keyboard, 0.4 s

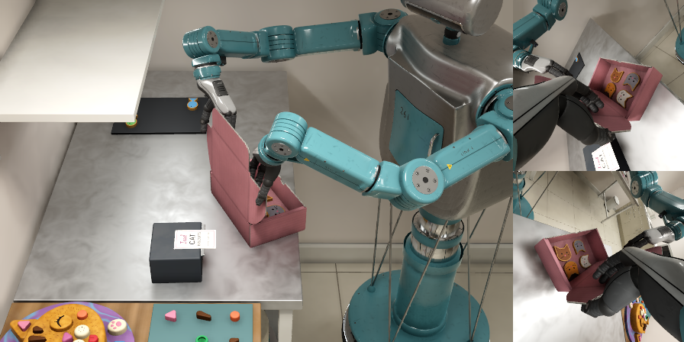R -99 965 1417, -27 95 -13, 67 9 -74, 46, tips 14 12 124, 22 73 125, 4 75 126. L 6 966 1202, -27 95 -14, 17 -10 -98, 44, tips 14 -14 124, 21 -73 125, 5 -74 126. Base. Camera 2015, 0 60 80, 100 0 0

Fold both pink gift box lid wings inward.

R> d14 r4 s1 k8 e23 l1 x7 index 0 -6 0 middle 0 -6 0 L> d8 r4 w11 i6 q23 j5 x7 index 0 6 0 middle 0 5 0
